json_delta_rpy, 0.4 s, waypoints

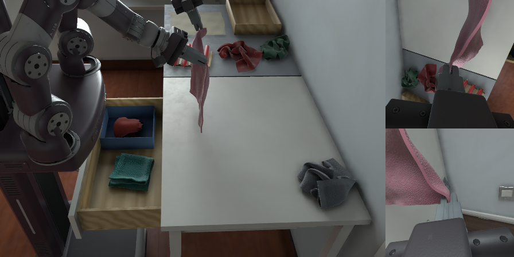R 457 65 450, 88 1 -48, 48 0 88, 3. L 460 286 450, 40 -2 -91, -91 4 -40, 3. Base. Camera 377 -855 1015, 5 74 -67, 100 -4 2

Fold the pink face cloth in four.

{"right": {"position": {"x": -8.0, "y": -0.1, "z": 0.0}, "rotation": {"roll": -0.1, "pitch": 0.0, "yaw": 0.0}, "grip": 0.00}, "left": {"position": {"x": -7.8, "y": 1.3, "z": -0.1}, "rotation": {"roll": -0.1, "pitch": 0.6, "yaw": 0.0}, "grip": 0.05}, "base": {"forward": 0.1, "left": 0.0, "turn_left": 0.0}}
